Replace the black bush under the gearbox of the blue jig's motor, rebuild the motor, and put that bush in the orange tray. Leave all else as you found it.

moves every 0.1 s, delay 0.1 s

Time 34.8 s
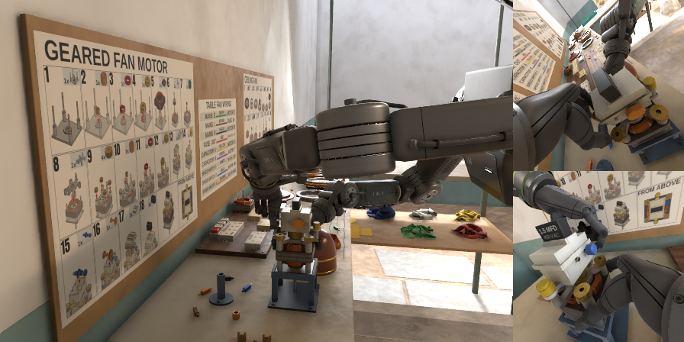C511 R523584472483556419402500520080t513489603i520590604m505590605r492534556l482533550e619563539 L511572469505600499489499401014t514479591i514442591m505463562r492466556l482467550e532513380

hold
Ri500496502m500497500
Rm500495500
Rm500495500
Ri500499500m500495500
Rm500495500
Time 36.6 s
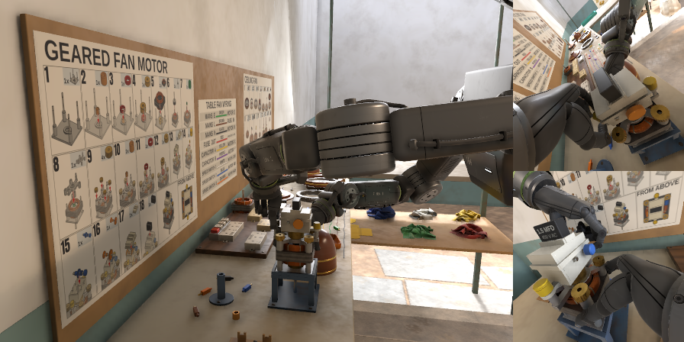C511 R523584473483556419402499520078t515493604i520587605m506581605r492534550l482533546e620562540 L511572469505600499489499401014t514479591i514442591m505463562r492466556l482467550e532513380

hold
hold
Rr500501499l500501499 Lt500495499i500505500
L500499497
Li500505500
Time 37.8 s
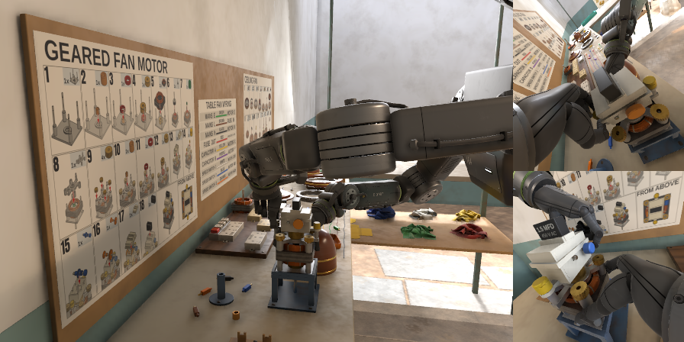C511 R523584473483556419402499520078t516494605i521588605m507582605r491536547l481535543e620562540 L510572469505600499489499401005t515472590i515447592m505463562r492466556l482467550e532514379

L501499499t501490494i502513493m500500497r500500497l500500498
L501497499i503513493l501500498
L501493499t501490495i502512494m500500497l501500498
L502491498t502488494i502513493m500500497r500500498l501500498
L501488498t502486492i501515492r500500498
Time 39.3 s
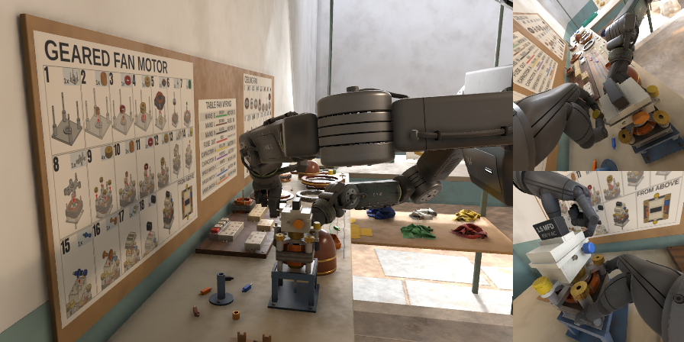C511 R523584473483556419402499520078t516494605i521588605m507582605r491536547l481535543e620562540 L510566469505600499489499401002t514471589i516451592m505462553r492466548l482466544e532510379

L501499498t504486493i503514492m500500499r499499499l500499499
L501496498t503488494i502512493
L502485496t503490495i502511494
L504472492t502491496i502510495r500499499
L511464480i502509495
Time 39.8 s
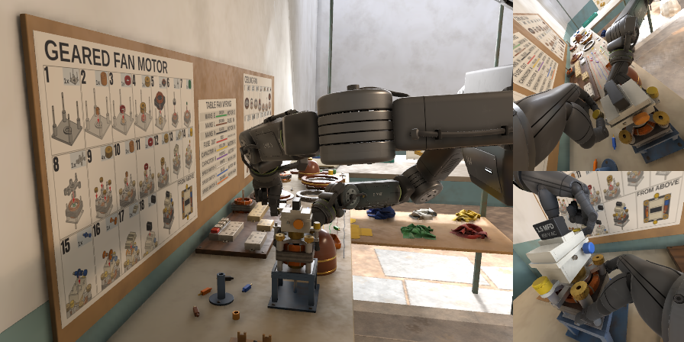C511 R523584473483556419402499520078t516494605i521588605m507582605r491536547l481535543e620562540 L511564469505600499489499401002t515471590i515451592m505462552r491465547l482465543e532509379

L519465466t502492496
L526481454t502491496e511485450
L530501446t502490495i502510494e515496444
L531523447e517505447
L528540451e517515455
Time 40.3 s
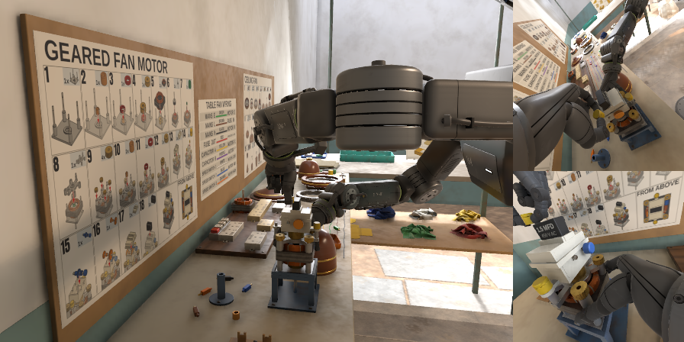C511 R523584473483556419402499520078t516494605i521588605m507582605r491536547l481535543e620562540 L518556455504600499489499401003t515472590i517451592m505462552r491464547l482465543e535503365

L525552459e515521465
L521560465e513526474
L517565472e510530484
L513568478e508533491
L510570483e506534498
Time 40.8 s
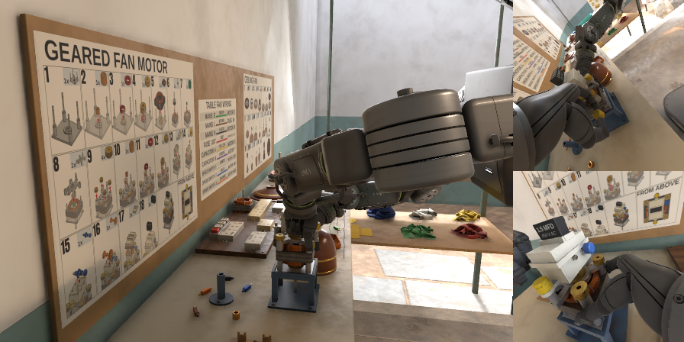C511 R523584473483556419402499520078t516494605i521588605m507582605r491536547l481535543e620562540 L526577440505600499489499401002t515471590i517451592m505462552r491464547l482465543e540511351

L508571487e504535504
L506569491e503535509
L504566494e503535511
L503556496e503531512
L502544497e502525512
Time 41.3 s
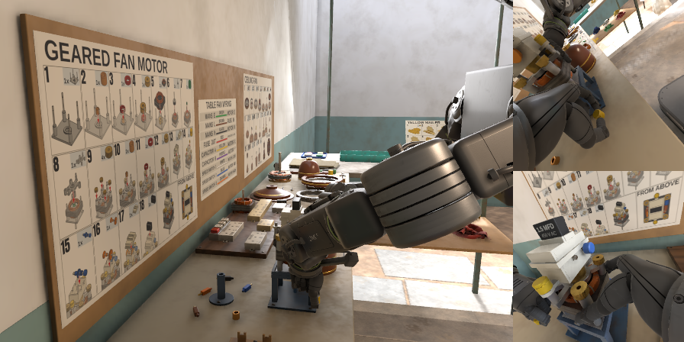C511 R523584473483556419402499520078t516494605i521588605m507582605r491536547l481535543e620562540 L529603437506600499489499401002t515471590i517451592m505462552r491464547l482465543e542524352

L501527498
L501514499
L500505499
hold
hold
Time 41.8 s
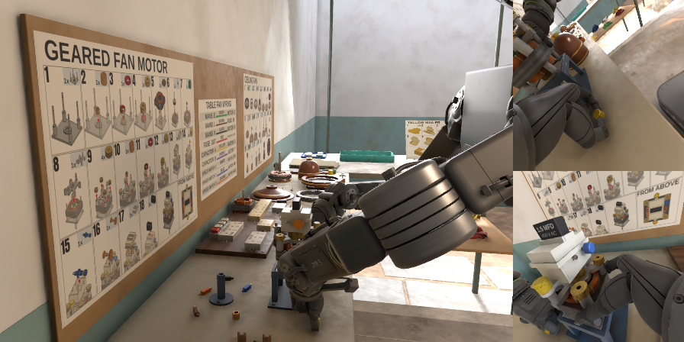C511 R523584473483556419402499520078t516494605i521588605m507582605r491536547l481535543e620562540 L529613436505600499489499401002t515471590i517451592m505462552r491464547l482465543e543530354

hold
Lt501495498i500505497
Lt500499500i500501500
Lt500501500i500499500
Lt500501500i500499500
Lt500502500i500498500
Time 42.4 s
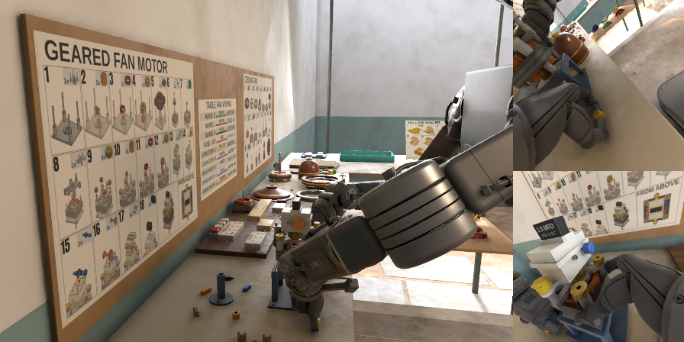C511 R523584473483556419402499520078t516494605i521588605m507582605r491536547l481535543e620562540 L529613436505600499489499401004t515473590i517450592m505462552r492464547l482465543e543530354

Lt500503500i500497500
Lt499507500i499492500m500501504r500500502l500501503
Li498491500m500500505r500501503
Lt500503500i497492499m500500505r500502506l501502505
Li497495499m500500505r500500504l500500503
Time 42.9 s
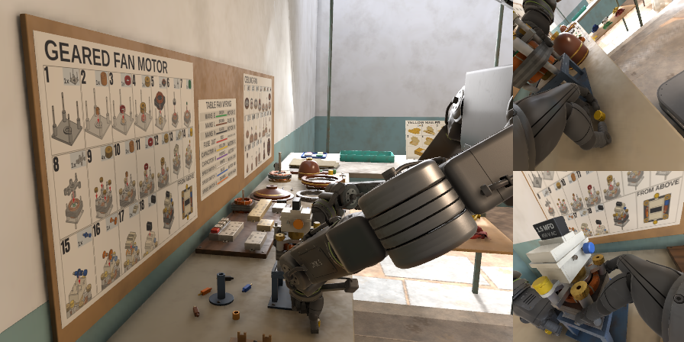C511 R523584473483556419402499520078t516494605i521588605m507582605r491536547l481535543e620562540 L529613436505600499489499401014t514479590i516442591m505463555r492465548l482466545e543530354

Li497497500m500500505r500500502l500500503
Li499501500m500501504r500500502
L501495499i500503501m500500502
L501486499i500504501l501500501
L500471499501500500500r500500502
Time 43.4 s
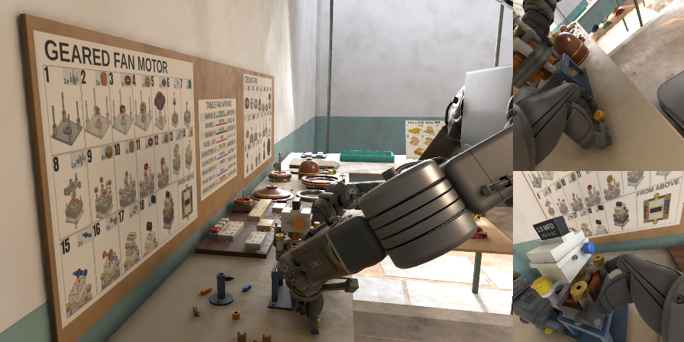C511 R523584473483556419402499520078t516494605i521588605m507582605r491536547l481535543e620562540 L529612436505600499489499401016t515480590i514439591m505464562r492466553l482467549e543530354

L500454501501501500500i500501500
L500439503501502501500l500501501e497468488
L499430507501503501500e496464490
L498427511502503501500e495464495
L497426516502503501500e494467501
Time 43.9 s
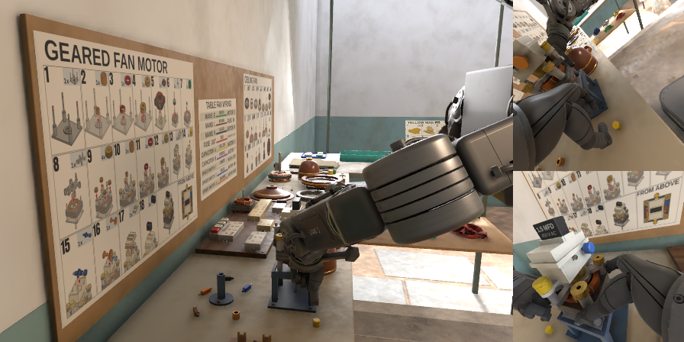C511 R523584473483556419402499520078t516494605i521588605m507582605r491536547l481535543e620562540 L528595437504600500488500401015t515480590i514441592m505463562r492466555l482467550e542521350

L496427521502504501500e492469508
L495429526502504501500e490469514
L494431532502504501500
L493434537502504501500
L491440543502504501500
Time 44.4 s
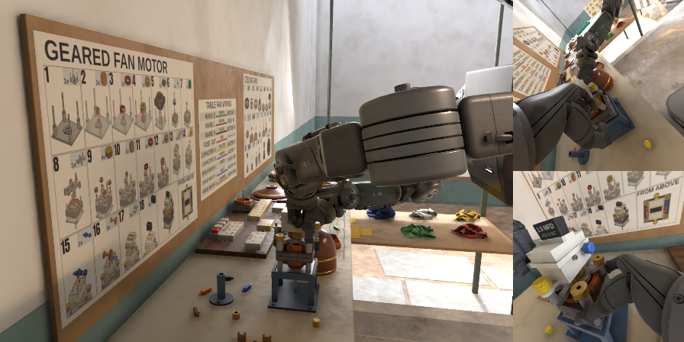C511 R523584473483556419402499520078t516494605i521588605m507582605r491536547l481535543e620562540 L526568446502600502483502401015t515480590i514441592m505463562r492466555l482468550e539508353

L490448547
L491464544501502501500
L493483535501501501500
L496497523501501501500
hold
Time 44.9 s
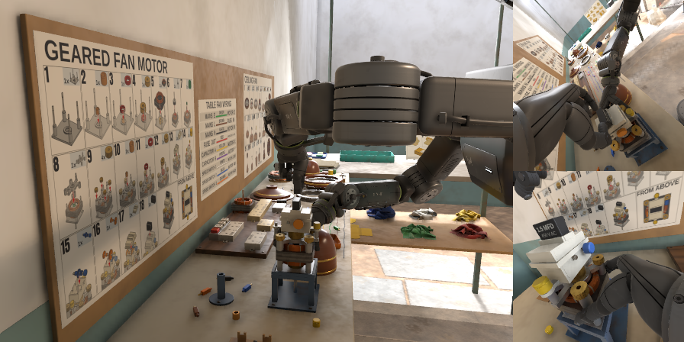C511 R523584473483556419402499520078t516494605i521588605m507582605r491536547l481535543e620562540 L523550463501600503479503402015t515480590i514441592m505463562r492466555l482468550e534502368

hold
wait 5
L500500498
hold
hold
hold
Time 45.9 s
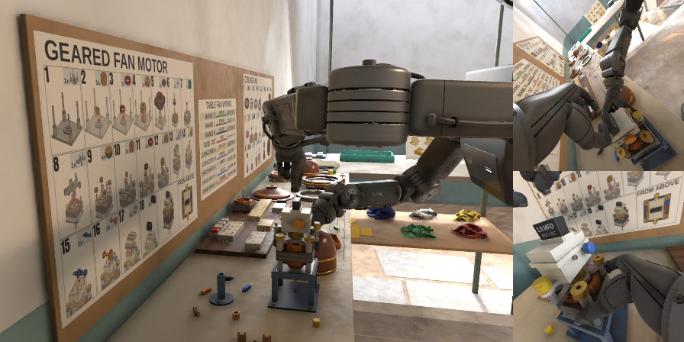C511 R523584473483556419402499520078t516494605i521588605m507582605r491536547l481535543e620562540 L522550466501600504479504402015t515480590i514441592m505463562r492466555l482468550e533502371

Lt500501501i500499502m500500501
Lt500505507i500493508m500500510
Lt500516513i501481513m499489529
Lt499525512i504475510m499463540
Lt499525506i505481505m500451532
Lt498516501i505489500m501460514
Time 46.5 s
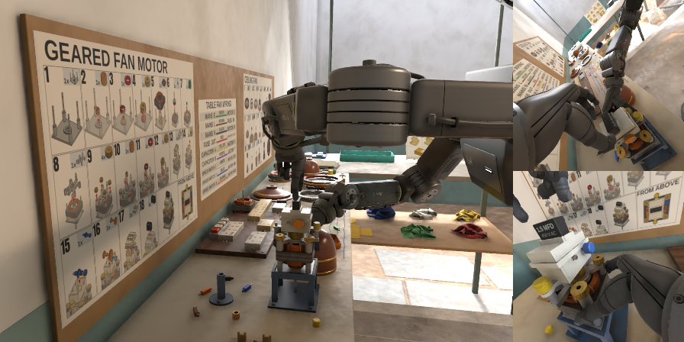C511 R523584473483556419402499520078t516494605i521588605m507582605r491536547l481535543e620562540 L522550466501600504479504402056t514499604i516418605m504443599r492466555l482468550e533503371

Lt499507499m501478501
hold
hold
L501507498t500493501i500505501m500506500e500501500
L501514498t500489501i500511501m500512500e500503500
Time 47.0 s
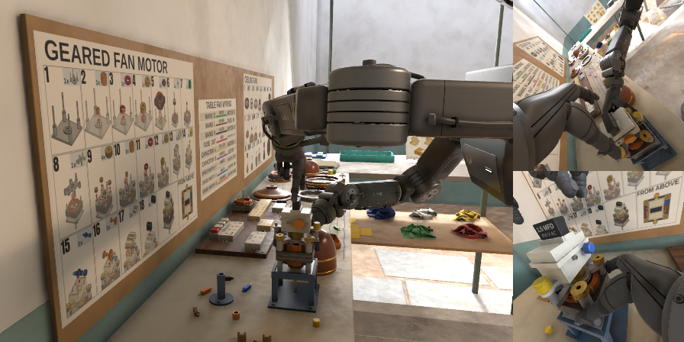C511 R523584473483556419402499520078t516494605i521588605m507582605r491536547l481535543e620562540 L522550466501600504479504402081t513510603i520412605m505411605r492466555l482468550e533503371

L501522498t500488501i500511500m500512500
L501525498t500490500m500510500
L501524499t500495500i500500499
L501520498t500499500i500499500m501500500
Lt500492500i500505500m500504500r500500499l500500499
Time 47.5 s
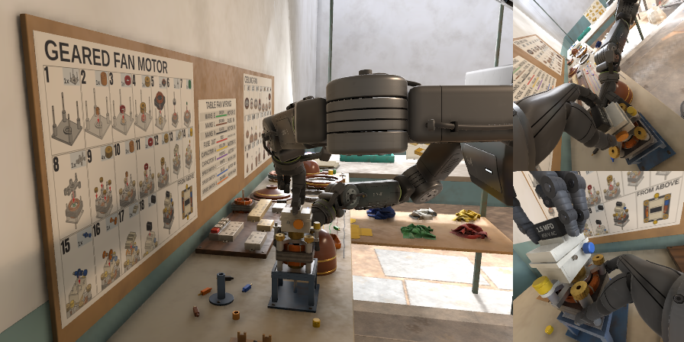C511 R523584473483556419402499520078t516494605i521588605m507582605r491536547l481535543e620562540 L522559466501600504479504402058t513495605i520424605m505427605r492466555l482468550e533505371

Lt500498500i500502500m500501500r500501500l501500500
L500502498t500495500i500502500m500503500
Lt500502500m500499500
Li500501500
hold
Lt500498500i500502500m500503500
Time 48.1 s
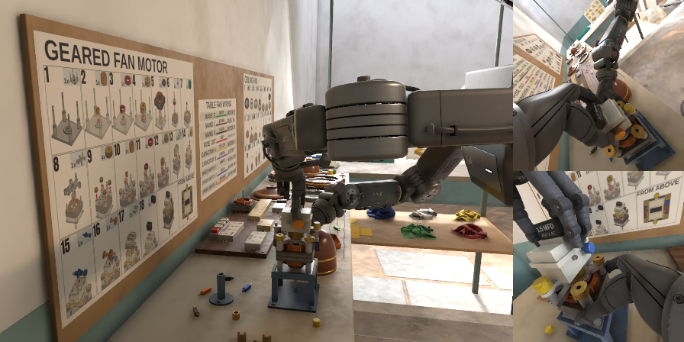C511 R523584473483556419402499520078t516494605i521588605m507582605r491536547l481535543e620562540 L522561466501600504479504402053t513493605i520427605m505427605r492467555l483468550e533507371

Lt500496500i500504500m500505500
Li500504500m500505500
Lt500496500i500504500m500505500
Lt500496500i500505500m500505500
Lt500496500i500505500m500505500
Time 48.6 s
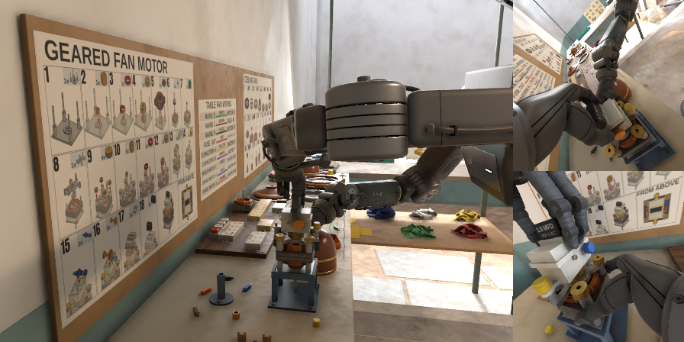C511 R523584473483556419402499520078t516494605i521588605m507582605r491536547l481535543e620562540 L522561466501600504479504402044t513489605i519432605m505433605r492467555l483468550e533507371

Lt500496500i500505500m501500500
Lt499500500i500501500m500501500
Lt501487498i500506499m500507498r500499499l500499499
Lt502473493i499513498m499514496r500500498l500500498
Lt503465488i499518496m499518494r500500497
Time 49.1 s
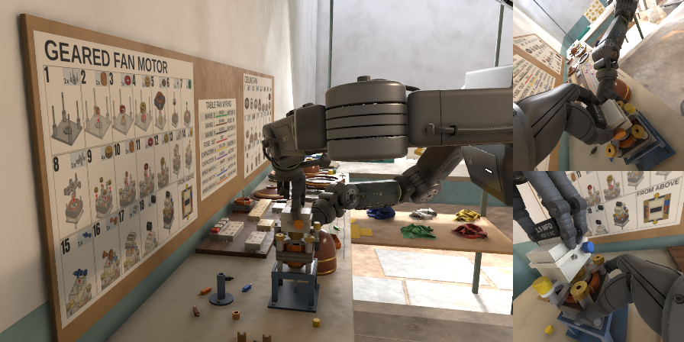C511 R523584473483556419402499520078t516494605i521588605m507582605r491536547l481535543e620562540 L522561466501600504479504402038t513486605i520435605m505435605r492466555l482467549e533507371

L502498498501500502500l500500498
L503497498501500504500t504465487i498519495m500520493r500500498l501500498
L504496498502500506500r500500498
L504496498502500506500r500500498l501500498
L504496498502500505500
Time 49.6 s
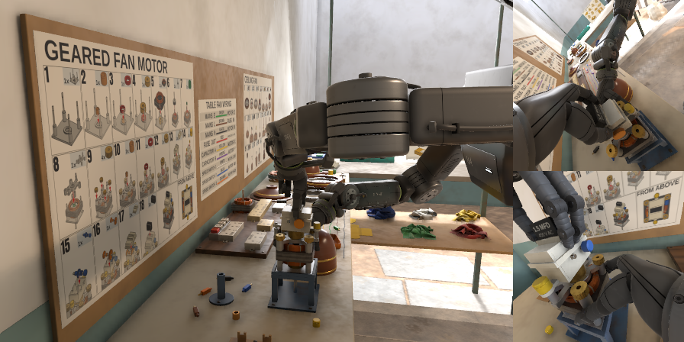C511 R523584473483556419402499520078t516494605i521588605m507582605r491536547l481535543e620562540 L522560466497600505479504402036t513484605i520436605m506436605r492467552l483467547e533506370

L504497498501500505500r500500498l500500498
L503497498501500504500
L503497498501500504500
Lr500499498l500499499
L501498498500500501500
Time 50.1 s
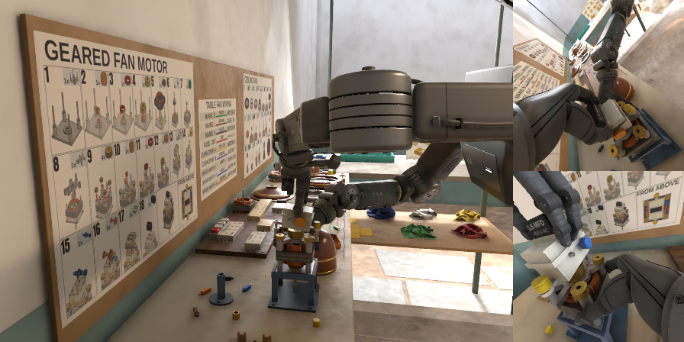C511 R523584473483556419402499520078t516494605i521588605m507582605r491536547l481535543e620562540 L523559466491599506478504402036t513484605i520436605m506436605r492467549l483467544e534504369

L499498499499500497500
L497497499498500494500
L496495500498500492500
L496492500498500491500r499499499l500499499
L498488499499500493500
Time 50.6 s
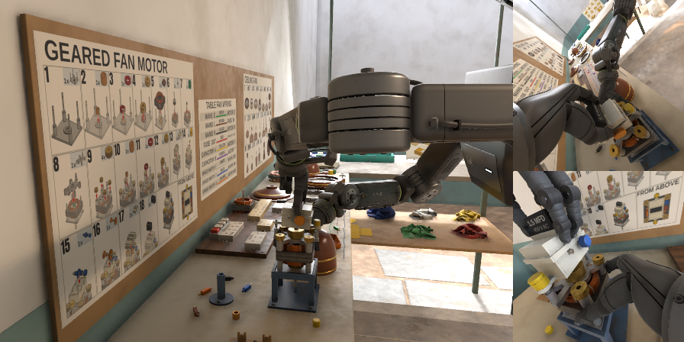C511 R523584473483556419402499520078t516494605i521588605m507582605r491536547l481535543e620562540 L522558466496600504479504402036t514485605i520436605m506436605r492466548l482466544e533505370

L500484499e500492502
L500483498e500490501
L501483498
hold
hold
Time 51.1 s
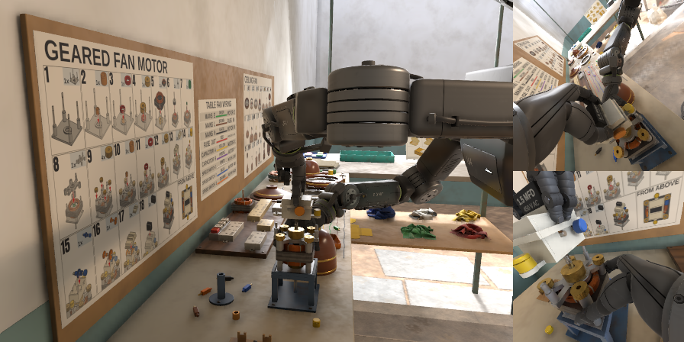C511 R523584473483556419402499520078t516494605i521588605m507582605r491536547l481535543e620562540 L522553466501600504479504402036t514485605i520436605m506436605r491465547l482465543e533503371

hold
hold
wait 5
L500497499t502469490i499517496m498516495r500499500
L499495498t502473492i499515497m498515496
L494491494500499500500t502475493i499514497m499514496
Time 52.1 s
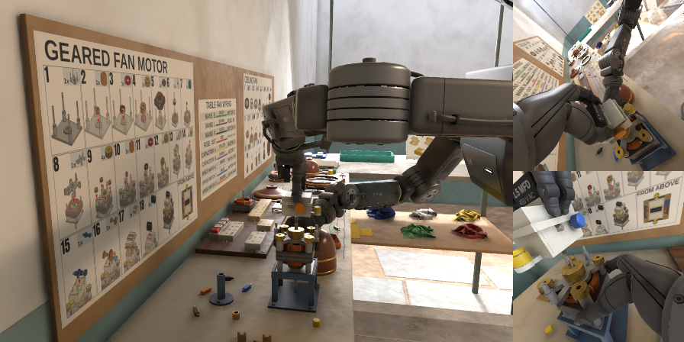C511 R523584473483556419402499520078t516494605i521588605m507582605r491536547l481535543e620562540 L522552466501600504479504402036t513485605i520436605m505436605r491465547l482465543e533502370

L487489488500497500500t501477494i499513498m500513497
L476496479500495500500t501478495i499512498m500512497
L466507472500493500500t501479495i499511498
L460519467500491500500m500511497
L458527465499490500500t501479495
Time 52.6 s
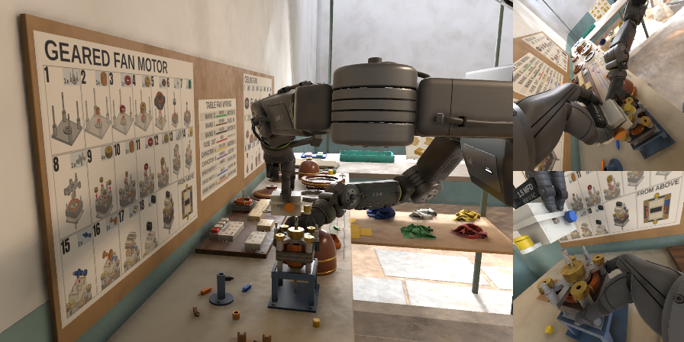C511 R523584473483556419402499520078t516494605i521588605m507582605r491536547l481535543e620562540 L514551460501600504484504401037t513486605i520436606m505436606r491464547l482465543e534502367

L458532465499489500500t501480495i499510498e504517487
L459534466499487500500e504515489
L460536467499486500500e502515494
L461536468499485500500m500510497
L462538469499485500500
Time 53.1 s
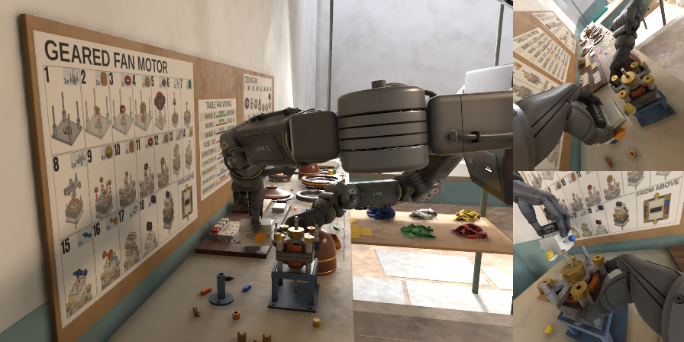C511 R523584473483556419402499520078t516494605i521588605m507582605r491536547l481535543e620562540 L498564448501600503500503400037t513486605i520436605m505437606r491464547l482465543e535509362

L462539469499486500500
L463540470499486501500
L464541470499487501500
L465542471499488501500
L466544472499490500500
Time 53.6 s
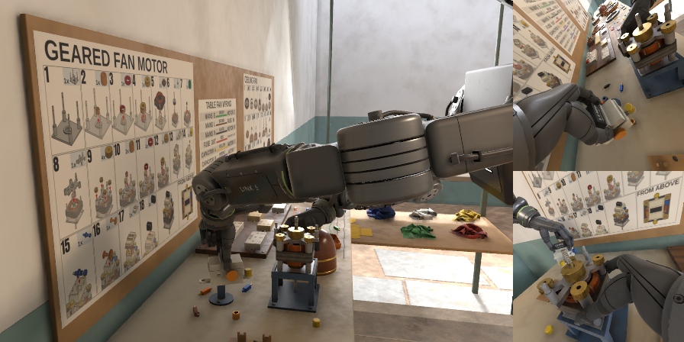C511 R523584473483556419402499520078t516494605i521588605m507582605r491536547l481535543e620562540 L483579437501600502518502402037t513486605i520436605m505437605r491464547l482465543e536517362

L470546476499491500500
L475547479499492501500
L484543486499494501500
L492537492e501521521
L497525497e501513516
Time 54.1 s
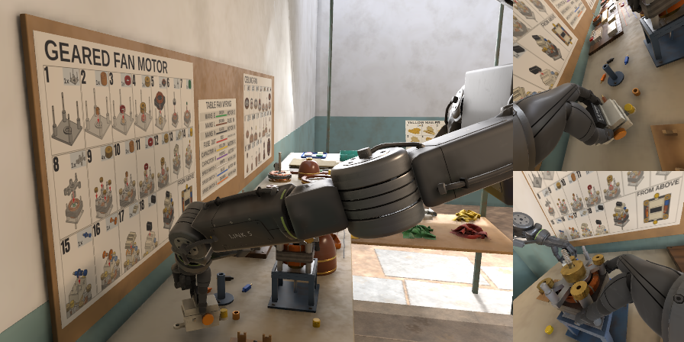C511 R523584473483556419402499520078t516494605i521588605m507582605r491536547l481535543e620562540 L473596428502600501529500404037t513486605i520436605m505437605r491464547l482465543e537528369

hold
hold
hold
hold
Lt500485497i500507499m499507498
Lt500495500i500502500m500503500
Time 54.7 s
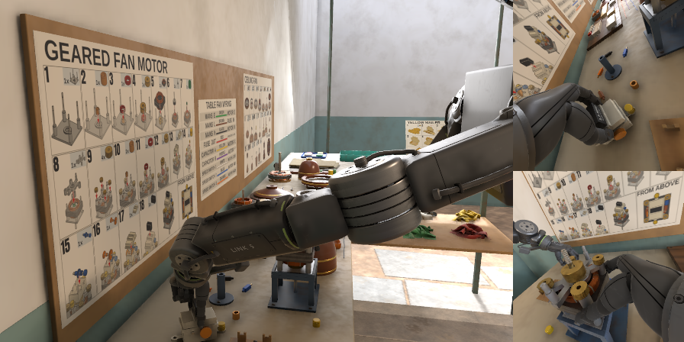C511 R523584473483556419402499520078t516494605i521588605m507582605r491536547l481535543e620562540 L472601428501600501530500405037t513486605i520437605m505437605r491464547l482465543e537531372

Lt500501500i500499500m500499500
Lt500501500i500499500
Lt500501500i500498500m500498500
Lt500502500i500497500m500497500
Lt500505500i500494500m500494500r500501501l500500501
Lt500505500i500494500m500494500r500501504l501502502
Lt499503500r500501503l500502504
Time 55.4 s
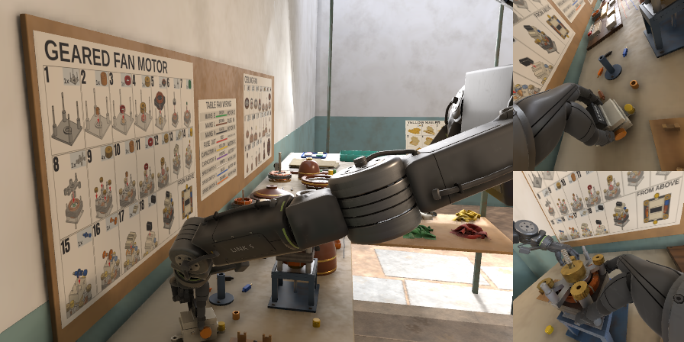C511 R523584473483556419402499520078t516494605i521588605m507582605r491536547l481535543e620562540 L472601428501600501530500405045t513490605i520432606m505432605r491465547l482465543e537531373

Lr500501506l500501503
Ll500500502
Ll500500501
L501498499r500500502l500500501
L501493498l500500501
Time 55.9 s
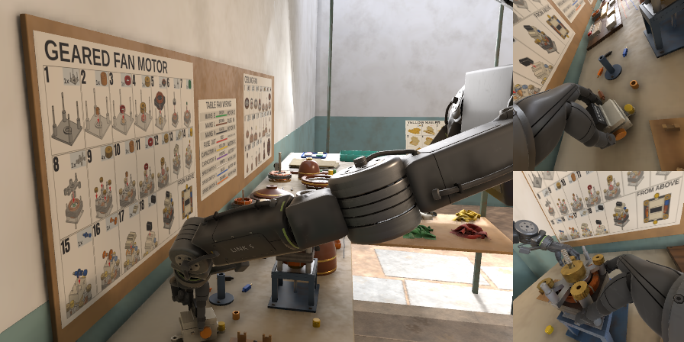C511 R523584473483556419402499520078t516494605i521588605m507582605r491536547l481535543e620562540 L472601428501600501530500405052t513493605i520428606m505428605r492466554l482467547e537531373

L501485498l501500501
L501475498l501500501
L503466500l500500501
L510459506501503500500l500500502
L519456513501505500500e498472482
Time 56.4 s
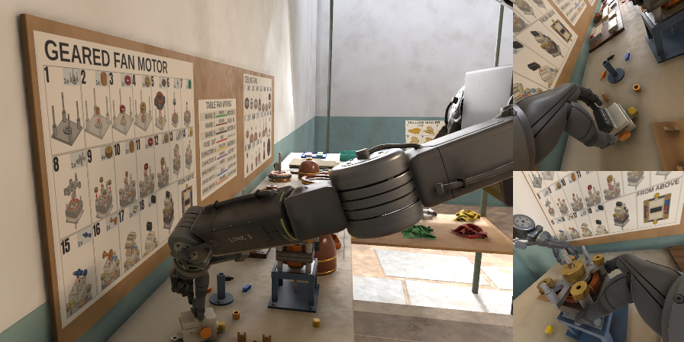C511 R523584473483556419402499520078t516494605i521588605m507582605r491536547l481535543e620562540 L472595428501600500530500405052t513493605i520428606m505428605r492466555l482467548e537527369

L531455522500509500500
L541456528500511500500
L548459534500514500500
L551461536500516499500
L553464538500518499500
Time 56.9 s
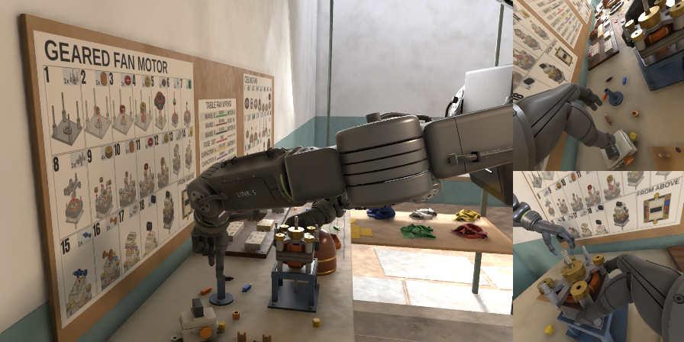C511 R523584473483556419402499520078t516494605i521588605m507582605r491536547l481535543e620562540 L483578436500600500519501402052t513493605i520428606m505428605r492466555l482467550e536516362

L554466539500520499500e496482508
L555468540500520500500e495481512
L556470541500519500500
L557473541500517500500
L556478540500514499500
